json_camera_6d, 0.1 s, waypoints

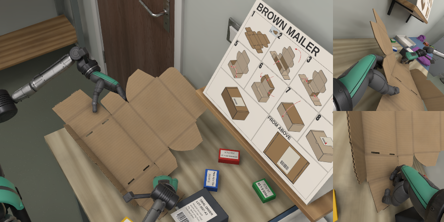R -19 283 1474, 2 66 75, -3 -75 66, 17, tips 17 26 105, 17 71 106, 6 44 74, -10 40 65, -22 39 59. L -191 -7 1541, 2 97 -23, -99 -1 -11, 80, tips 18 0 125, 19 -94 126, 4 -95 125, -13 -95 121, -27 -94 107. Base. Camera 2083, -1 -67 -74
{"right": {"position": [-0.019, 0.283, 1.474], "rotation": [-0.999, 0.038, -0.002, -0.030, -0.754, 0.656], "gripper": 0.017, "thumb": [0.017, 0.026, 0.105], "index": [0.017, 0.071, 0.106], "middle": [0.006, 0.044, 0.074], "ring": [-0.010, 0.040, 0.065], "little": [-0.022, 0.039, 0.059]}, "left": {"position": [-0.191, -0.007, 1.541], "rotation": [0.108, -0.230, -0.967, -0.994, -0.005, -0.110], "gripper": 0.080, "thumb": [0.018, 0.000, 0.125], "index": [0.019, -0.094, 0.126], "middle": [0.004, -0.095, 0.125], "ring": [-0.013, -0.095, 0.121], "little": [-0.027, -0.094, 0.107]}, "base": [0.000, 0.000, 0.000]}

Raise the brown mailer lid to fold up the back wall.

{"right": {"position": [-0.018, 0.294, 1.481], "rotation": [-0.999, 0.031, -0.020, -0.036, -0.746, 0.665], "gripper": 0.000, "thumb": [0.019, 0.041, 0.100], "index": [0.020, 0.056, 0.101], "middle": [0.006, 0.044, 0.071], "ring": [-0.010, 0.040, 0.062], "little": [-0.020, 0.040, 0.056]}, "left": {"position": [-0.221, 0.030, 1.550], "rotation": [0.093, -0.120, -0.988, -0.995, -0.034, -0.090], "gripper": 0.079, "thumb": [0.015, 0.000, 0.124], "index": [0.022, -0.091, 0.125], "middle": [0.004, -0.096, 0.126], "ring": [-0.013, -0.095, 0.121], "little": [-0.028, -0.096, 0.106]}, "base": [-0.001, 0.000, -0.001]}
